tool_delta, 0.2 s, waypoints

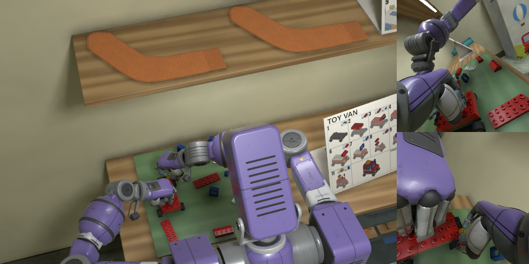R -102 1525 926, -3 100 -2, -89 -2 45, 4, tips 17 33 107, 18 58 108, 6 45 62, -10 43 56. L -96 1506 817, 21 97 11, -87 24 -43, 0, tips 21 -44 80, 17 -48 125, 6 -44 74, -10 -40 66. Base. Camera 2361, 0 81 59, 100 0 0

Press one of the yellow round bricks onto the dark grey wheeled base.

R500500500500499500496t501509496i502490495m500499501r500500501 L500500500500499499500t500499500i500500500m500500500r500500500 B499500500
